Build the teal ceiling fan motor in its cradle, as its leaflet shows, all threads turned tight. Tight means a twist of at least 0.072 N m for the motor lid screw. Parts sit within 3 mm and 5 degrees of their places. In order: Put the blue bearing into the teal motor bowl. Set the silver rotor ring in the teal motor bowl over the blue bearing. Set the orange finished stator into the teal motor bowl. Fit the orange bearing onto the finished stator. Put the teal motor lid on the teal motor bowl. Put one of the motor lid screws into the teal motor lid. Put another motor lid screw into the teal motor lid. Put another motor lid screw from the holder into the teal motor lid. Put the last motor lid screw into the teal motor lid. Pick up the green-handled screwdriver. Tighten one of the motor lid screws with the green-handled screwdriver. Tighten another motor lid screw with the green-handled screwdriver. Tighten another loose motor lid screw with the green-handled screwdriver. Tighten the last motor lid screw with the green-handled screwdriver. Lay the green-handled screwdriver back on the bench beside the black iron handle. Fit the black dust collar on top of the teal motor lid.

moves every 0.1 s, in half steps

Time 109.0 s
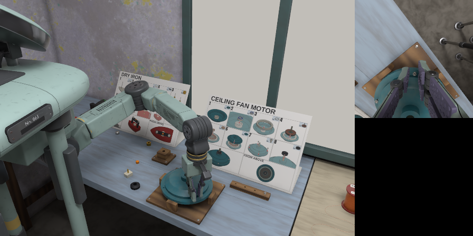C528 R515676441500600500406500465015e463620514

R543462511505458497500
R563480518505436495500e519480476
R576500524506422493500
R584512526506414491500
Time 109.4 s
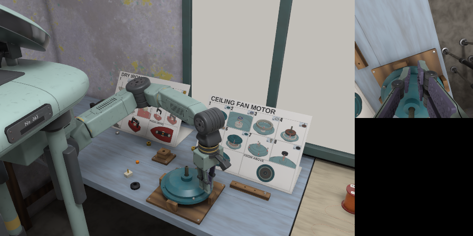C528 R526671444502600504428504431013e466616510

R589512525507410487500
R587510524505410487500
R585510524504412485500
R586512526504412483500
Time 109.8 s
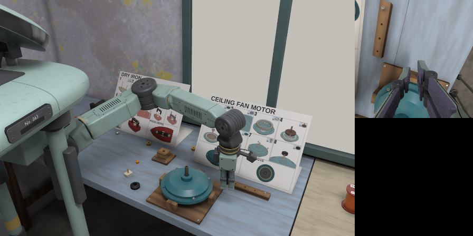C528 R544673449505599510483511402013e472614502

R587512524504414483500
R587510524503414482500
R587510524501414480500
R585512524502414478500
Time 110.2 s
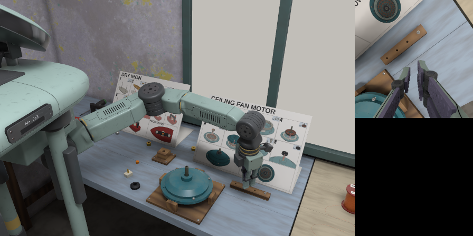C528 R562676454508598516543511411013e479615491

R585514524500416475500
R571526520499428479500
R556538516500444484500
R533542508501468490500
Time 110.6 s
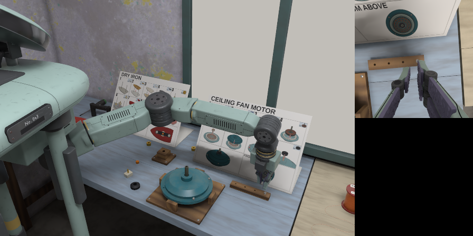C528 R576680458512597521583502444013e486620480

R515536504501488494500
R504522501501498496500
R500510500
hold
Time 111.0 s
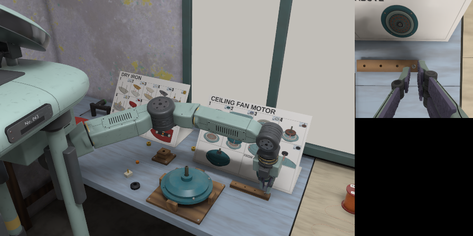C528 R578685458513597522586500449013e487623479

hold
R500514500
R500528500
R500534500
